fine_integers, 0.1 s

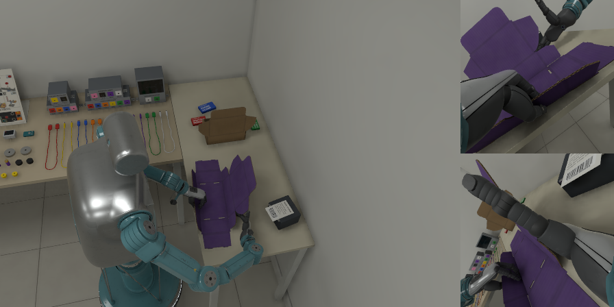R 471 -112 870, -54 84 -4, 77 47 -44, 89, tips 122 2 32, 22 105 124, 4 106 125. L 367 17 822, 7 -16 -98, -97 21 -10, 0, tips 15 -34 123, 21 -46 124, 6 -48 124. Base. Camera 60 -867 2387, 28 56 -78, 92 -38 6
47077,-11169,87049,-10842,-12069,-4234,8879,12229,192,3208,2170,10496,12445,426,10645,12540,36723,1746,82174,19242,-24085,2592,0,1520,-3401,12321,2075,-4624,12398,580,-4789,12409,0,0,0

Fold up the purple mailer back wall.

47193,-11259,87040,-10899,-12025,-4299,9118,12237,34,3110,2121,10902,12294,430,10622,12544,36136,134,82185,19775,-23680,2638,0,1801,-5742,11341,1906,-3075,11622,512,-4015,11968,3,-11,0
